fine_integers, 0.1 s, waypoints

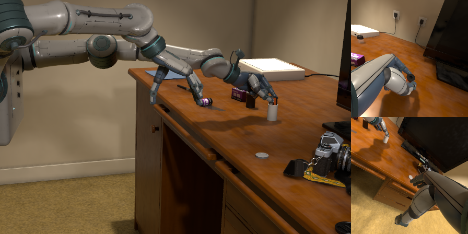R 552 -159 149, 0 0 -100, 100 7 0, 93, tips 15 -10 122, 21 103 119, 4 105 123, -13 105 119, -28 101 98. L 885 160 72, 63 -46 -63, -61 -79 -3, 3, tips 15 -33 123, 15 -68 123, 7 -33 78, -9 -30 70, -18 -31 63. Camera 414 -1581 525, 9 95 -28, 100 -9 3
55206,-15862,14858,21366,23031,-4,9310,1482,-971,12204,2128,10338,11906,394,10507,12291,-1256,10536,11947,-2838,10149,9843,88495,15962,7195,24817,-8651,12025,298,1491,-3274,12256,1534,-6810,12296,668,-3334,7826,-853,-2977,7043,-1753,-3121,6290

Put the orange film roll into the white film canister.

55196,-15873,14864,21366,23032,0,9310,1481,-970,12205,2128,10337,11907,393,10506,12291,-1256,10535,11947,-2838,10148,9844,88490,15948,6733,24845,-8704,11970,0,1545,-3846,12054,1594,-6326,12206,660,-3328,7859,-885,-2964,6971,-1635,-3087,6303
